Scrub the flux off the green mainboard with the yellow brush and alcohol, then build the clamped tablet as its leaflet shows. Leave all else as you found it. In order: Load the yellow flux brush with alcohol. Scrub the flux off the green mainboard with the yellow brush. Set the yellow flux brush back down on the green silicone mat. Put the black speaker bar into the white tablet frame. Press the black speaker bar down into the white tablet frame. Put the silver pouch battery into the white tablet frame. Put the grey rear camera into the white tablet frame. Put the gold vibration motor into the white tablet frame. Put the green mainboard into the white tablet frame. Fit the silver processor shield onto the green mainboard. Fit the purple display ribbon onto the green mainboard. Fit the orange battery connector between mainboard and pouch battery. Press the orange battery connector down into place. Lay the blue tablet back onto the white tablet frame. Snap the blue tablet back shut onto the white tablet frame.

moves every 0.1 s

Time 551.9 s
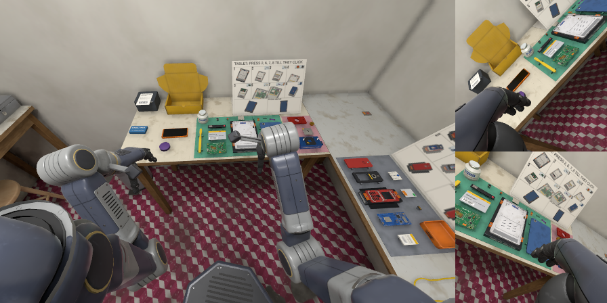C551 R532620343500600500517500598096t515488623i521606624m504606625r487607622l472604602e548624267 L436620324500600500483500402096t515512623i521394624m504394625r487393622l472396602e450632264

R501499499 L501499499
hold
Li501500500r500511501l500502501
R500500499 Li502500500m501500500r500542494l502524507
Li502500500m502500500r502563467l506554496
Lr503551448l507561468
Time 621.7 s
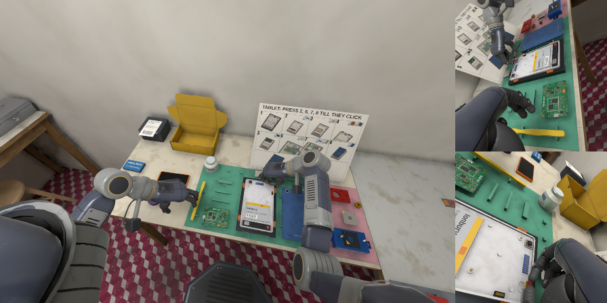C551 R546665341500600500410500543000t518534606i519556608m507543566r490541560l479540554e557628260 L463643306501600500406500466071t515496624i524411626m506410625r490460566l478461559e403611234

R500508500
R500508500
R500505499
hold
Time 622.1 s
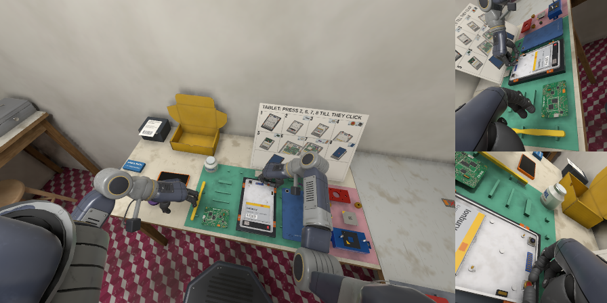C551 R546669341500600500410500543000t518534606i519556608m507543566r490541560l479540554e557628259 L463643306501600500406500466071t515496624i524411626m506410625r490460566l478461559e403611234

hold
R501500499
hold
Rt500503499i500497499r500501499 Lt500504500i500496500m500496500
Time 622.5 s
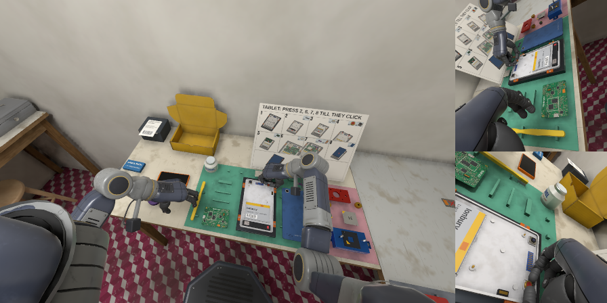C551 R546669341500600500410500543000t518534606i519556608m507543566r490541560l479540554e557628259 L463643306501600500406500466071t515496624i524411626m506410625r490460566l478461559e403611234

Rt500501500i500499500r500501500 Lt500506500i500494500m500494500
Rt500499500i500501500r500499500
Rt500498500i500503500r500499500
Rt500496500i500504500 Li500499500
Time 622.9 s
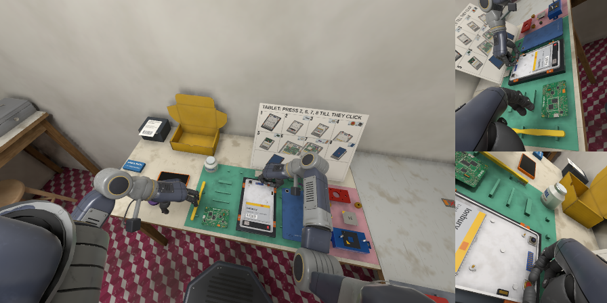C551 R546669341500600500410500543001t518534606i519557608m507543566r490541560l479540554e557628259 L463643306501600500406500466082t515502624i524405626m506404625r490460566l478461559e403611234

Rt500497500i499506500m500500503r500500502l500500502
Rt500499500m500500506r500499503l500500503
Rm500500506r500498503
Rr500500502
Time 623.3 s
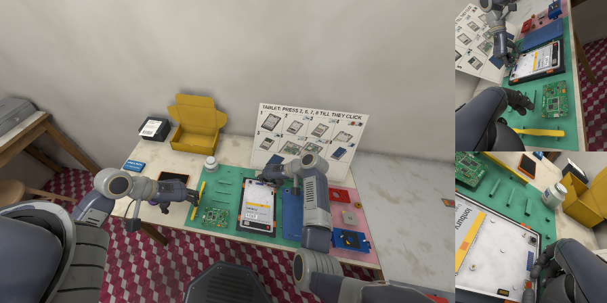C551 R546669341500600500410500543006t518531607i518562608m507543571r490539562l479540557e557628259 L463643306501600500406500466083t515502624i524404626m506404625r490460566l478461559e403611234

Rr500500502l500500502
hold
Rr500500502
R500498500r500501501l500499501 L502500499
R501490499 L506503499500494501500
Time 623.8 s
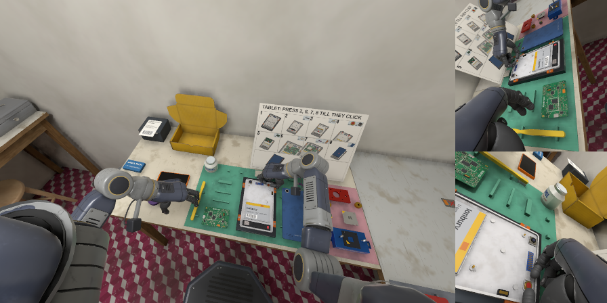C551 R546668341500600500410500543006t518531607i518563608m507543573r490540565l478540559e557628260 L464643306500600499406500465083t515502624i524404626m506404625r490460566l478461559e403611235

R502482498 L512507499500487501500
R509481492500501500500m500500501r500500501 L518511499500480500500
R516484486500502500500 L523514499500474500500
R524485480500503501500 L527516500501471500500
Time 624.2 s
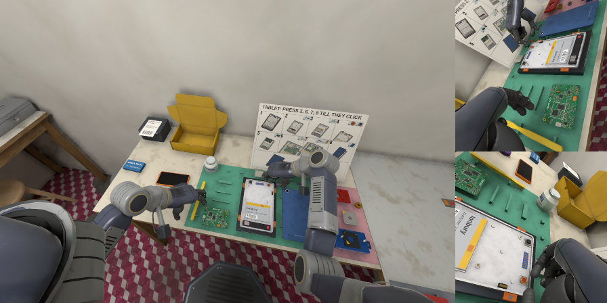C551 R551660337500600500411500545007t518531607i518563608m507543573r490540566l478539559e558629258 L472649306500600499423499436083t515502624i524404626m506404625r490460566l478461559e410614229

R531485475500504501500m500500501 L529516500501470500500
R533484473500505500500 L529516500500469500500e522513496
R534484473500505500500 L528516500500469500500e522515503
R534484472499505500500 L525516500500471501500e522515507
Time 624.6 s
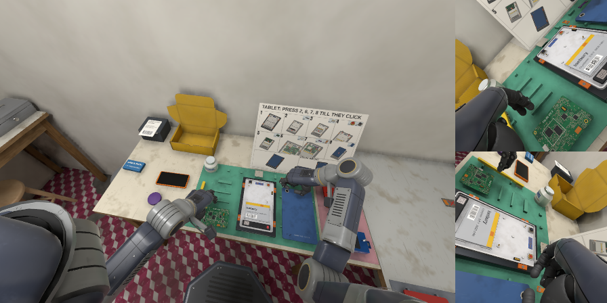C550 R566653326500600501414499551007t518531607i518563608m507543574r490540566l478539559e559630253 L485656307501600499460499408083t515502624i524404626m506404625r490460566l478461559e420620227

R534484473499505500500 L522513500501475501500e521514511
R531486475499504500500 L517509500501481500500
R526488478499503500500 L511506500501487500500
R519490483500503500500 L505503500500493500500
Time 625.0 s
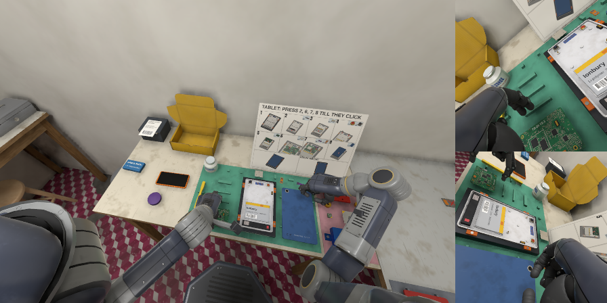C550 R579647316499600500418499557007t518531607i518563608m507543574r490540566l478539559e561631251 L491660307500600500485500401083t515502624i524404626m506404625r490460566l478461559e427625231

R513493489 L501501499500498500500
R506496494
hold
hold
hold
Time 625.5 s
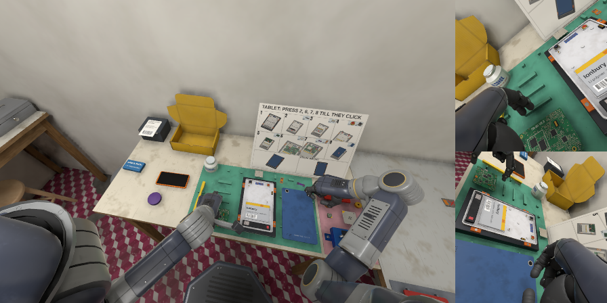C550 R581646314499600501418499557007t518531607i518563608m507543574r490540566l478539559e562630252 L491660307500600500485500401083t515502624i524404626m506404625r490460566l478461559e428625232

hold
hold
R499500499 L499500499
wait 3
L499508499
L499516499
